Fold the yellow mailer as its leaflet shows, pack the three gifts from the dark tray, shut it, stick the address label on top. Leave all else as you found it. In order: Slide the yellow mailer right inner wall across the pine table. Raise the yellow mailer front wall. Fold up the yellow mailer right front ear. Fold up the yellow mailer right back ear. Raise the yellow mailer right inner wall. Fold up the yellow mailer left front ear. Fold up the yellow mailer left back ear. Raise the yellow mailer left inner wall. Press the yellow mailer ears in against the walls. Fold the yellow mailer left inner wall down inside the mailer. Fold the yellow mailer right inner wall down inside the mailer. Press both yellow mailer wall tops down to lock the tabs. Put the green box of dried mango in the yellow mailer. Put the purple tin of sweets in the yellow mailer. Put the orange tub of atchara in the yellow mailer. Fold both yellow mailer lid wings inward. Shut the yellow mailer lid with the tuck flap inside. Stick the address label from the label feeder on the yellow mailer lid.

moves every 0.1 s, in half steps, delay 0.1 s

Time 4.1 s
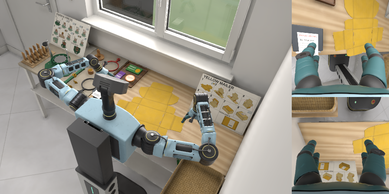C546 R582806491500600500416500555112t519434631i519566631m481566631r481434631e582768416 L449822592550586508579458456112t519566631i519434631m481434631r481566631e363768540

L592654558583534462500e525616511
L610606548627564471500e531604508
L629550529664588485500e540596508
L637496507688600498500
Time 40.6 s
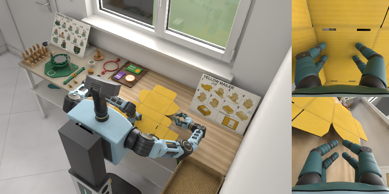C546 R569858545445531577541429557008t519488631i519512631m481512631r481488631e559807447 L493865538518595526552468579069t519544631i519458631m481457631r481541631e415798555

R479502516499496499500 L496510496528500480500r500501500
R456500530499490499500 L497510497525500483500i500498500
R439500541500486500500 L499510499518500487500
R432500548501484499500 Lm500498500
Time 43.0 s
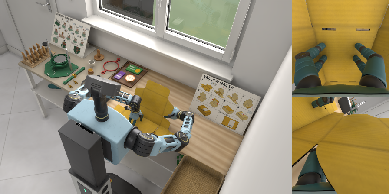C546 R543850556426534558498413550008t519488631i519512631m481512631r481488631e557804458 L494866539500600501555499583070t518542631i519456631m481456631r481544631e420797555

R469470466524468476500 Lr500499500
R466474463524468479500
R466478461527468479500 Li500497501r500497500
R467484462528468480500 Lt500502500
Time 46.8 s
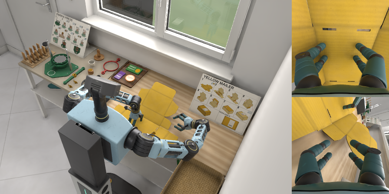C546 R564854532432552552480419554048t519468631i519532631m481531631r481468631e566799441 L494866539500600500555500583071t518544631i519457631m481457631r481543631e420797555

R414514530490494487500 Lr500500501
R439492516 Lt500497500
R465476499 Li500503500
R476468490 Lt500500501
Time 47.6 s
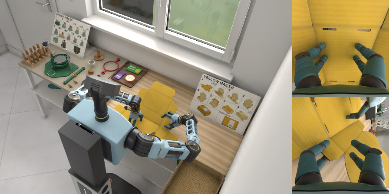C546 R545852534436562545470425559050t519467631i519533631m481532631r481465631e568796437 L494866539500600500555500583068t518542631i519458631m481458631r481543631e420797555

R465470502r500503500
R462474504r500504500 Lt500502500
R460480509 Lm500503500
R462484513r500505500
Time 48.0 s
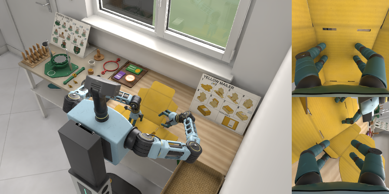C546 R540847534436562545470425559050t519467631i519533631m481532631r481465631e569794436 L494866539500600500555500583069t518543631i519457631m481457631r481543631e420797555

R462488519 Lr500501500
R462492521r500505499
R462498524 Lt500499500i500502500
R462502527
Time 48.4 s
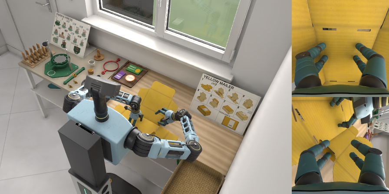C546 R534845537435562545470425559049t519467631i519533631m481532631r481467631e568794438 L494866539500600500555500583070t518544631i519457631m481458631r481543631e420797555

R466508528 Lm500502500
R469512531
R475516531 Li500502500
R479520530r500501500
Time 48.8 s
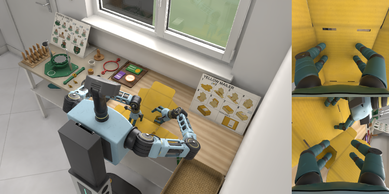C546 R528847542435562545470425559049t519467631i519533631m481532631r481469630e567796443 L494866539500600500555500583070t518544631i519457631m481458631r481543631e420797555

R485516521 Li500501501m500501501
R497508508r500500501
R531492480r500499501 Lt500498501
R566480450501498499500
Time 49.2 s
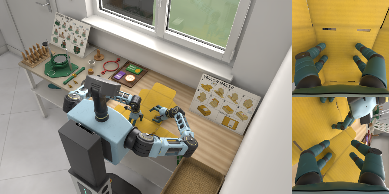C546 R527849545435562545470425559049t519467631i519533631m481532631r481470631e566797445 L494866539500600500555500583070t518543631i519457631m481458631r481542631e420797555

R587476423500496494500r500498500
R586480405501492490500r500498500 Lr500502500
R570494389500488483500 Li500502500m500501500
R553504378500482477500
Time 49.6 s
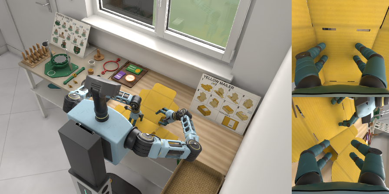C546 R540846532437564544466426558050t519467631i519533631m481532631r481468631e570792432 L494866539500600500555500583070t518543631i519457631m481457631r481543631e420797555

R541512371501480473500
R534516370501478470500 Lt501499500r500499500
R529520368500476469500
R526526371500476469500
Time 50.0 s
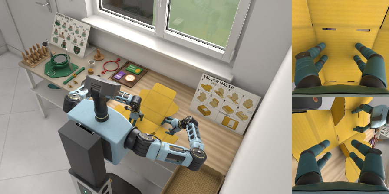C546 R547848511443573539449432553050t519467631i519533631m481532631r481467631e571785415 L494866539500600500555500583070t519543631i519457631m481457631r481544631e420797555

R519544378499480473500
R511566392500482477500
R498592417
R490606442 Lm500500501
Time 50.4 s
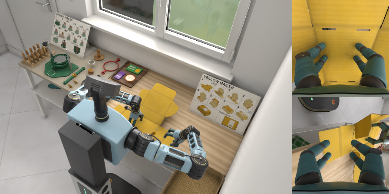C546 R551856492451581533434441546050t519467631i519533631m481532631r481467631e569780404 L494866539500600500556500583070t519543631i519457631m481457631r481544631e420797555

R487582468 Lr500498500
R491546486
Lt500499500
Lt500499500
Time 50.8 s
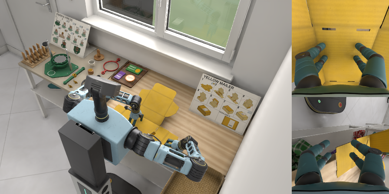C546 R550868486451581532432442545050t519467631i519533631m481532631r481467631e568782405 L494866539500600500556500583070t519543631i519457631m481457631r481543631e420797555

R500500500499500499500
Li500503500
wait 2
R486498509
R473498516
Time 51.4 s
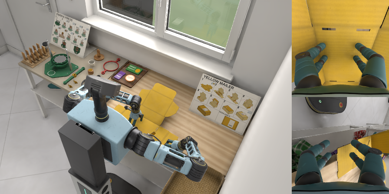C546 R550869486452582531432442545050t519467631i519533631m481532631r481467631e568782405 L494866539500600500555500583069t519543631i519457631m481457631r481543631e420797555

R463500523
R463498523
R473490518 Li500502500r500499501
R484478510
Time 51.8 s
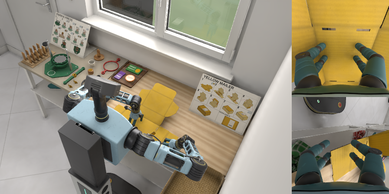C546 R544869489452582531432443545050t519467631i519533631m481532631r481467631e569784407 L494866539500600500555500583069t519543631i519457631m481457631r481543631e420797555

R493472504 Lm500499500
R497468503501500501500 Lm500500499
R503468506510500513500 Lt499499500i500501500m500500499
R511466508517502525500 Lm500500501
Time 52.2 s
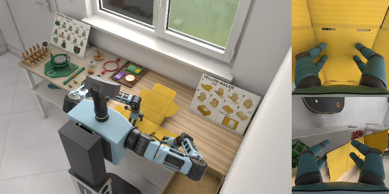C546 R543865490452582532432443545050t519467631i519533631m481532631r481467631e569783406 L494866539500600500555500583069t519543631i519458631m481457631r481543631e420797555

R520466511524502535500 Lm500500501
R523464514526504540500 Lt500500501
R517454520524502535500
R510444527520502528500 Li500500501
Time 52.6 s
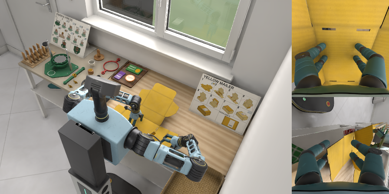C546 R546858492438566542445425538050t519467631i519533631m481533631r481467631e568782405 L494866539501600500555500583068t518542631i519458631m481457631r481543631e420797555

R502438533516500521500
R492438537513500518500
R482440538513500516500 Lt501501500r500499500
R468446538511500517500
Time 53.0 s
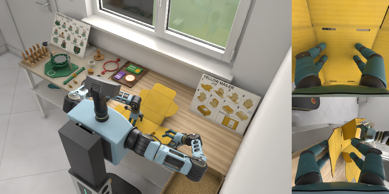C546 R546848497430554548456416530050t519467631i519533631m481533631r481467631e569783406 L494866539500600500555500583068t518542632i519458631m481457631r481543632e420797555

R456452538513500518500e504502513
R448458538514500520500 Li500499500
R444466540514500520500
R441476540513500518500
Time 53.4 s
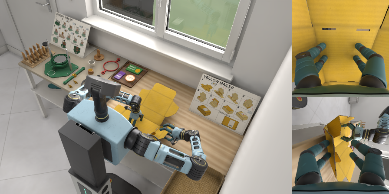C546 R539840504425543551465410524050t519467631i519533631m481533631r481467631e569784408 L494866539500600500555500583069t518543631i519458631m481457631r481543631e420797555

R436484541513500518500 Lt501501499r500499499
R435490543514500520500
R435496543514500520500r500501500
R435502543513500518500 Lt500501500i500498500
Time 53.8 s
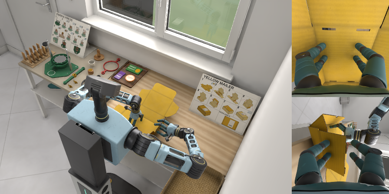C546 R529837511421530554475405517050t519467631i519533631m481533631r481467631e569789412 L494866539500600500555500583069t519543631i519458631m481457631r481543631e420797555

R435508543509502514500
R438512540506502508500 Lr500499501
R455512528 Lt500501501
R480506511501500501500r500499500
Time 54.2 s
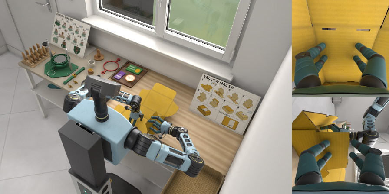C546 R521837517420522555482402512050t519467631i519533631m481533631r481468631e568794417 L494866539500600500555500583069t519543630i519458631m481457631r481543630e420797555

R521496484497500497500 Li500498501
R558488459494500494500
R587486440496500493500t500499500
R597490433 Lt499501501
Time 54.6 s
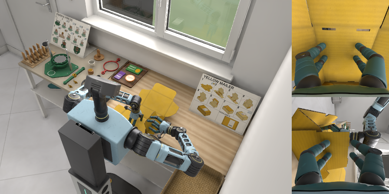C546 R523837515420524555481403514049t519468631i519533631m481533631r481468631e569791414 L494866539500600500555500583069t519543631i519458631m481457631r481543631e420797555

R600494430 Lt499501500i500497500
R600498430
R602498432
R597500433 Lm500500499
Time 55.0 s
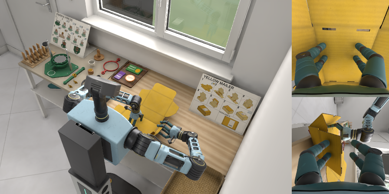C546 R538836505420525555479403514050t519467631i519533631m481533631r481467631e569787408 L494866539500600500555500584069t518543631i519458631m481457631r481543631e420797555

R571498452
Li500497500
R511498491 Lt500501500
Li500496500m500500501
